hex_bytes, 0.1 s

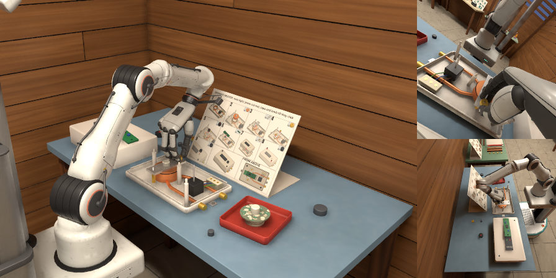R -98 712 1447, 2 100 -2, -70 0 -71, 16, tips 21 47 176, 34 84 178, 9 85 178, -14 60 80, -31 59 72. Base. Camera 787, 1 41 91, 100 -2 0

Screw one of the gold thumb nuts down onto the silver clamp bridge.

8018017F58007FB70DDDC8017F28027FE8168018008107FC800800800800800800800800800
